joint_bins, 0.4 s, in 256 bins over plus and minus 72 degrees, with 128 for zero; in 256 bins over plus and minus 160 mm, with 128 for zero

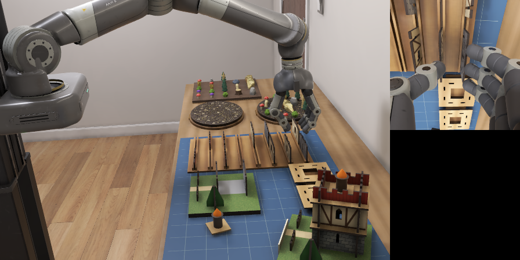R joints -30 72 -55 67 36 77 -37, 770 33 121, 6 -1 -100, 99 -15 6, 28, tips 0 -27 176, 30 24 178, 0 25 178, -30 25 178. Torso joints 857. Base. Camera 357 -1173 624, 8 92 -37, 99 -12 -8

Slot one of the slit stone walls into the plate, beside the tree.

132 135 129 114 126 131 134 48 128 128 128 128 128 128 128 128 128 128 128 128 128 128 128 128
